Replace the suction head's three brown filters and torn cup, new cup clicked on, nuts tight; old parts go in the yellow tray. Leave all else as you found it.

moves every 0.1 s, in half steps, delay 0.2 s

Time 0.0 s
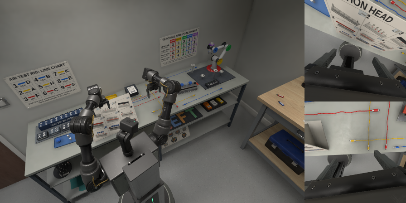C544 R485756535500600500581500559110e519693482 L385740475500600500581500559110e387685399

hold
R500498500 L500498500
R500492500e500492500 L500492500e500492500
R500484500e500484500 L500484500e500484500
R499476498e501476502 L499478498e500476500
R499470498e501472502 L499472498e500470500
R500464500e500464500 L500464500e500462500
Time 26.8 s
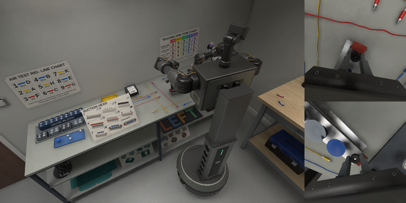C544 R593797619500600499520501598027e641692602 L532797601500600500441500581027e503693559

R501500498500382500500e500498500 L500500500500382500500
R501500498500382500500e501496498 L500500500500382500500
R501500498500382500500e500500500 L500500500500382500500
R501500498500382500500e503502500 L500500500500382500500
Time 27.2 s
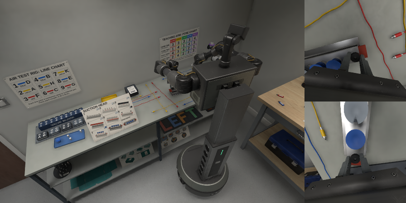C544 R593797619500600500441500581027e639689602 L532797601500600500401500511027e502699557

R501500498500382500500e500500500 L500500500500382500500
R501500498500382500500e500498500 L500500500500382500500e500514494
R501500498500382500500e502500501 L500500500500382500500e500508497
R501500498500382500500e503502500 L500500500502382501500e500500500
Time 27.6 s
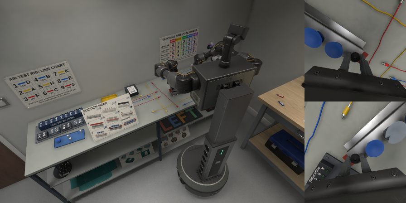C544 R593797619500600500401500510027e638689602 L532797601500600500426500433027e501705555

R501500498500382500500e502500501 L500500500502382501500e498498499
R501500498500382500500e502498501 L500500500500382500500e500498500
R501500498500382500500e502500501 L500500500500382500500e502498501
R501500498500382500500e503500500 L500500500500382500500e500500500
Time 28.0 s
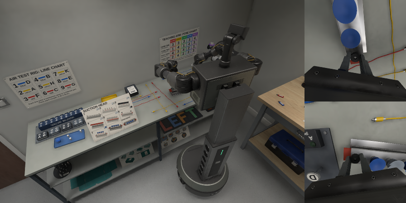C544 R593797619500600500425500433027e638689602 L532797601500600500499500400027e501705555

R501500498500382500500e500500500 L500500500500382500500e500500500
R501500498500382500500e500498500 L500500500500382500500e500500500
R501500498500384500500e502500501 L500500500500384500500e500502500
R501500498500382500500e502502501 L500500500500382500500e500500500
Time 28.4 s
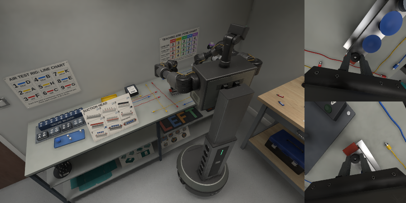C544 R593797619500600500499500400027e638688602 L532797601500600500574500432027e501705555

R501500498500382500500e497496500 L500500500500382500500e500502500
R501500498500390500514 L500500500500390500515e500498500
R503500500500430500508 L500500500500428500508
R502500501500472500500
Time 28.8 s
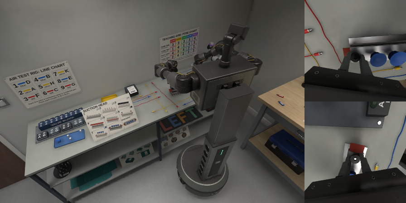C544 R593797619500600500573500432027e638688602 L532797601500600500600500508027e501706555

R499498502
R499498502500500500500
R500498500
hold
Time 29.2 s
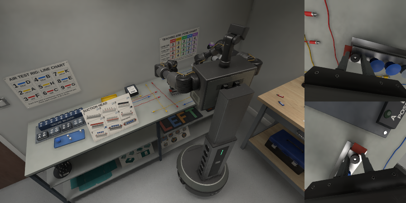C544 R593797619500600500586500449035e637686601 L532797602500600500595500530035e501706555

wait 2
R500500500500546500500 L500500500500546500500
R500500500500592500500 L500500500500592500500
R501500498500616500500 L502498501500616500500e502472507
R501500498500618500500 L502498501500618500500
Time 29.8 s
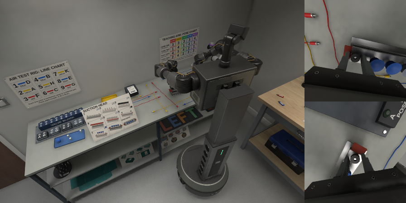C544 R593796619500600500580500440035e637687602 L532797601500600500598500519035e501705555

R500500500500618500500 L501500498500618500500
R500500500500616500500 L500500500500616500500e506470511
R500500500501618498500 L500500500500616500500
R501502498500618500500 L500498500500618500500
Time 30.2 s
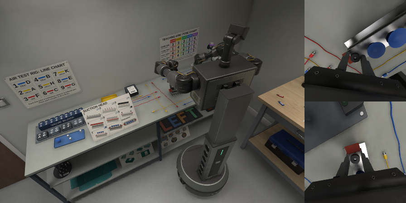C544 R593796619499600500511500401035e641693602 L532797601500600500581500441035e502700557

R500500500500618500500 L500498500500618500500
R500500500500618500500 L500498500500618500500e512470510
R498500499500618500500 L501500498500620500500
R500500500500618500500 L500500500501618498500
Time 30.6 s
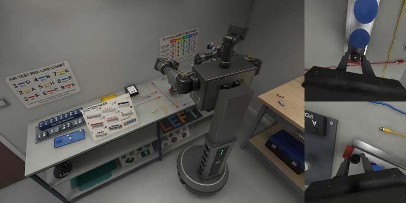C544 R593797619500600500434500425035e644699601 L532797602500600500512500401035e503694559

R500500500500618500500 L500500500500618500500e506486502
R498500499500618500500e500510497 L500498500500618500500e503494503
R501502498500618500500 L500500500500618500500e500502500
R500498500500618500500e497500500 L498500499500616500500e498500499
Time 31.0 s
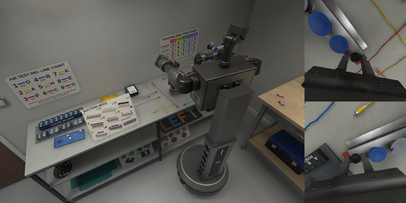C544 R593796619500600500400500498035e646705600 L532797602500600500434500425035e506689560

R500500500500618500500e497496500 L498500499500618500500e500498500
R498500499500616500500 L500500500500618500500e500500500
R498500499500618500500e499500502 L500500500500618500500e501502498
R500500500500618500500e499498502 L500500500500618500500e500502497
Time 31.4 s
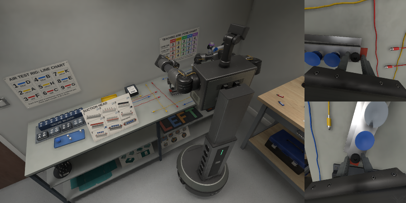C544 R593797619500600500432500573035e646705600 L532797601500600500400500498035e506689560

R500498500500618500500e499496502 L500498500500618500500e501496498
R501500498499618502500e500500500 L500500500500618500500e500494503
R500500500500618500500e500502500 L500500500500616500500e501502498
R500500500500620500500e500500500 L500500500500618500500e497504497
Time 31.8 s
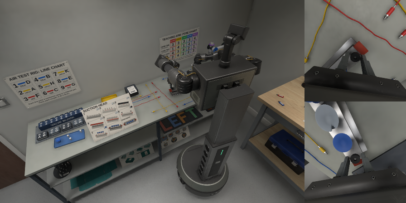C544 R593797619500600500508500600035e646705600 L532797602500600500432500573035e506689560

R498500499500616500500e501502498 L500500500500618500500
R500498500500610500500e503498500 L498500499500612500500
R500500500500572500500 L501498498500572500500
R501500498500530500500 L501498498500530500500
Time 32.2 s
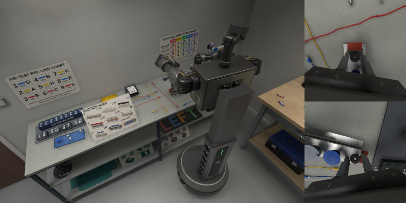C544 R593797619500600500579500562035e646705600 L532797602500600500507500600035e506688560

R501500498
R500500500500500500487 L500500500500500500487
hold
L500500500
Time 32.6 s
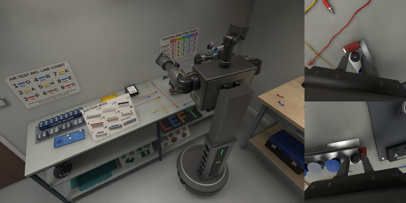C544 R593797619500600500594500533035e646706600 L532797601500600500539500592035e507686561

hold
hold
hold
hold
hold
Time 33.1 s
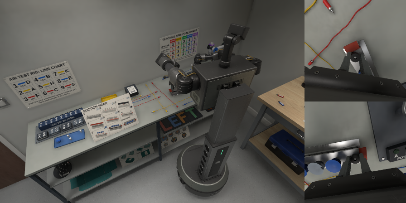C544 R593797619500600500594500533026e645706600 L532797601500600500539500592026e507686561

R501498498500454500500 L500500500500454500500
R501498498500408500500e495476506 L500500500500406500500
R500498500500384500500 L500500500500382500500
R500498500500382500500 L500500500500382500500
R500498500500380500500 L500500500501382498500
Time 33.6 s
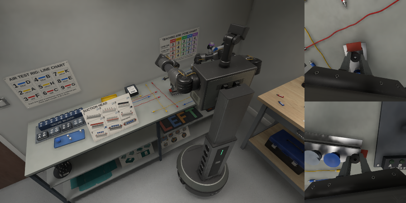C544 R593797619500600500574500568025e645704600 L532797601500600500499500600025e506688560

R500498500500382500500e488468505 L500500500501384498500
R500498500500382500500 L500500500500382500500
R500498500500382500500 L500500500500382500500
R500498500500382500500 L500500500500382500500
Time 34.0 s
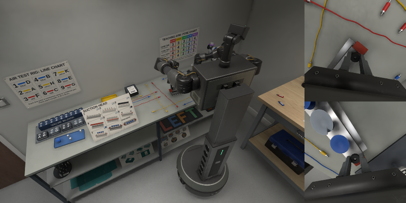C544 R593797619500600500499500600025e644698601 L532797601500600500425500567025e503694558

R500498500500382500500e480466501 L500500500500382500500
R501498498500384500500 L500500500500382500500
R501498498501384498500 L500500500500382500500
R501498498501384498500e494484498 L500500500500384500500
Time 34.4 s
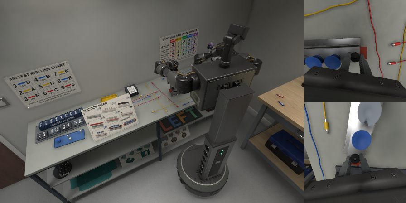C544 R593797619500600499425500566025e641692602 L532797601500600500401500489025e502700557

R501498498500382500500e500496500 L500500500500382500500e500514494
R501498498500382500500e503502500 L500500500502382501500e500506497
R501498498500382500500e503502500 L500500500502382501500e500500500
R501498498500382500500e502500501 L500500500500382500500e500498500
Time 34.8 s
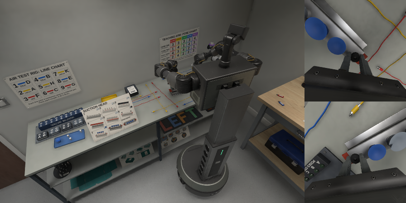C544 R593797619500600500401500490025e638689602 L532796601500600500441500419025e501705555

R501498498500382500500e502498501 L500500500500382500500e500502500
R501498498500382500500e502500501 L500500500500382500500e500500500
R501498498500382500500e503500500 L500500500500382500500e500500500
R501498498500384500500e500498500 L500500500500384500500e500500500
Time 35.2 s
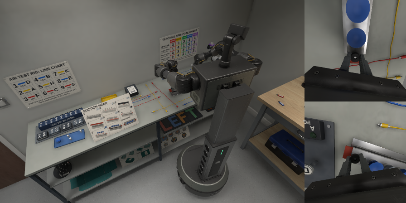C544 R593797619500600500441500419025e638688602 L532796601500600500520500402025e501705555

R501498498500382500500e500498500 L500500500500382500500e500500500
R501498498500382500500e502500501 L500500500500382500500e500498500
R503498500500384500500e502502501 L500500500500382500500e500494503
R503498500500382500500e497496500 L500500500500382500500e500496503
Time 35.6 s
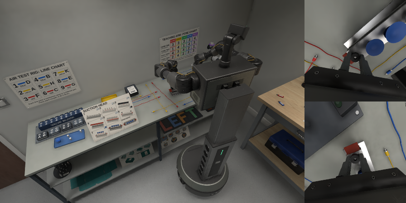C544 R593796619500600500520500402025e638688602 L532796601500600500586500449025e501705555

R503498500500390500515 L500500500500390500515
R503498500500428500510 L500500500500428500510e500502500
hold
L503500500500496500500
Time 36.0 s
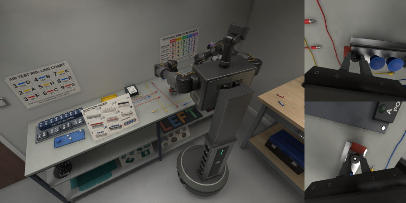C544 R593796619499600500583500444031e638687602 L532796601500600500597500524026e501705555

R500500500500500500500
hold
hold
hold
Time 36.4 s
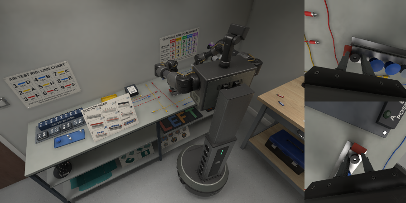C544 R593796619499600500586500449035e637686602 L532796602500600500595500530035e501705555

hold
R500500500500546500500 L500498500500546500500
R500500500500592500500 L500500500500592500500
R500500500500616500500 L500500500500616500500
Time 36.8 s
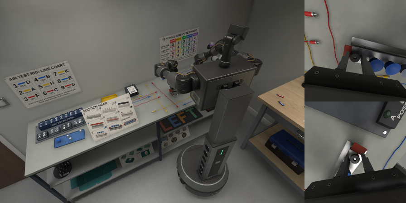C544 R593796619500600500585500448035e637686602 L532796601500600500596500528035e501705555

R502500501500620500500 L501500498500618500500
R500500500500618500500 L500498500500618500500
R500500500500618500500 L500500500500618500500e506468508
R500500500500618500500 L500500500500618500500
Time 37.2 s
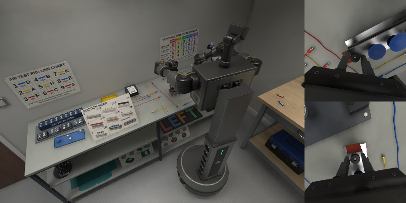C544 R593796619500600500521500402035e641691602 L532796602500600500587500450035e501701556

R501500498500618500500 L498498499500618500500
R501500498500618500500 L500498500500618500500
R500500500500618500500 L500500500500618500500e514470512
R498500499500618500500 L500500500500618500500
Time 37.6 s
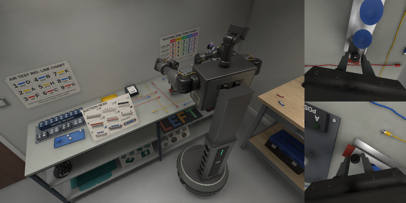C544 R593796619500600500442500419035e644698602 L532796601500600500521500402035e503695558

R500500500500616500500 L500498500500618500500
R500500500498616499500 L500498500500616500500e509482505
R500500500500618500500e497508497 L500500500500618500500e502494501
R498500499500618500500e497498500 L498500499500616500500e494504498
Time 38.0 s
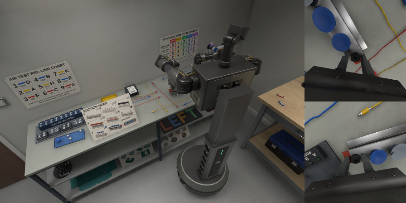C544 R593796619500600500401500488035e646703601 L532796602500600500442500419035e505689560

R498498499500618500500e500498500 L498500499500618500500e494504498
R498500499500618500500e497500500 L498500499500618500500e498500499
R500500500500618500500e498500499 L502500501500620500500e499498502
R500500500500618500500e500500500 L503500500500618500500e500500500
